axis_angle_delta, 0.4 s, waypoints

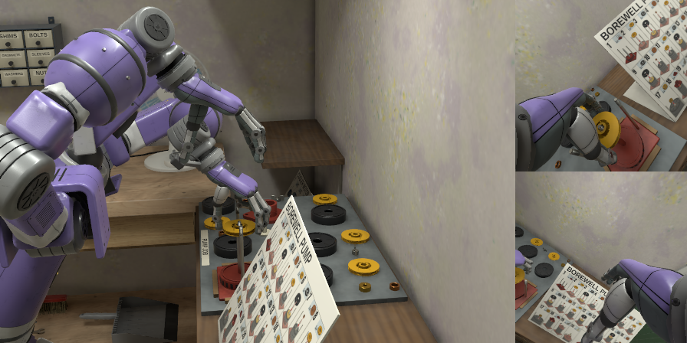R 378 -243 393, 0 0 -100, 100 0 0, 96, tips 15 -12 123, 21 106 124, 4 106 125, -13 107 122. L 419 16 151, 1 0 -100, -94 33 -1, 73, tips 15 -2 124, 24 -91 126, 6 -91 125, -10 -40 64. Base. Camera 344 -1233 707, 9 94 -33, 99 -10 -3

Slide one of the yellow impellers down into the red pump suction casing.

right position: 0.0 0.0 0.0
left position: 0.0 0.0 1.6; rotation: -0.26 0.18 -0.95 7.8; gripper: 5.2; thumb: 0.0 -1.2 0.0; index: 0.0 1.2 0.0; middle: 0.0 1.2 0.0; ring: 0.0 0.0 0.2
base: 0.0 0.0 0.0
